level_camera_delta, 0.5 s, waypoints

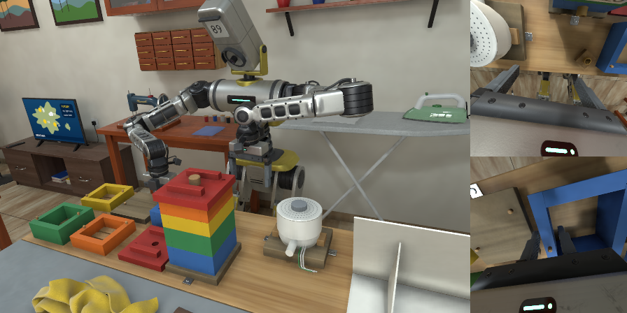R -289 558 971, 0 100 0, 91 0 -41, 36. L 16 435 880, 0 100 0, -84 0 54, 110. Base. Camera 607, -3 38 93, 100 7 0

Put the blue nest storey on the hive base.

R500511500500499500500 B500500500
